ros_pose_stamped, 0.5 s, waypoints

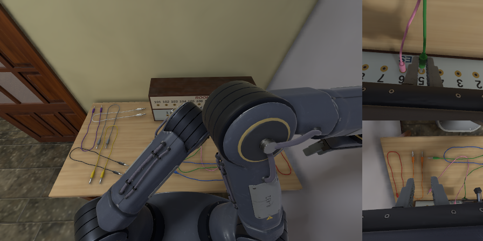R 238 -390 383, 10 1 -99, -10 99 0, 29. L 566 -111 89, 50 2 -87, -3 100 0, 13. Base. Head 0 52. Camera 47 -1 773, 61 0 -79, 0 -100 0
right_pose: {position: {x: 0.2379, y: -0.3897, z: 0.3829}, orientation: {x: -0.051, y: 0.997, z: 0.005, w: 0.052}}
right_gripper: {position: 0.0287}
left_pose: {position: {x: 0.5658, y: -0.1110, z: 0.0891}, orientation: {x: -0.012, y: 0.966, z: 0.005, w: 0.257}}
left_gripper: {position: 0.0127}
base: {forward: 0.0000, left: 0.0000, turn_left: 0.000}
head: {pan: 0.001, tilt: 0.909}

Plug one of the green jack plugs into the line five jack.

right_pose: {position: {x: 0.2382, y: -0.3899, z: 0.3832}, orientation: {x: -0.052, y: 0.997, z: 0.003, w: 0.054}}
left_pose: {position: {x: 0.5818, y: -0.1094, z: 0.0716}, orientation: {x: -0.013, y: 0.966, z: 0.006, w: 0.258}}
left_gripper: {position: 0.0000}
base: {forward: 0.0001, left: -0.0001, turn_left: -0.001}
